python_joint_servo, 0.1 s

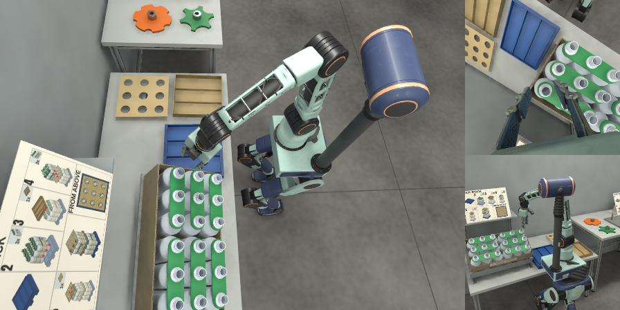R joints -17 4 12 109 -16 57 -10, 451 156 1024, 26 -11 -96, -68 68 -26, 55. Torso joints 267. Base. Camera 411 549 1941, -10 -40 -91, -99 6 9
arm.servo_j([-0.295, 0.070, 0.205, 1.907, -0.280, 0.999, -0.171])
arm.gripper.move(0.055)
torso.move(0.267)
base.move(0.000, 0.000, 0.000)

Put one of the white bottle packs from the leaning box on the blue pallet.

arm.servo_j([-0.326, 0.078, 0.234, 1.917, -0.335, 0.954, -0.220])
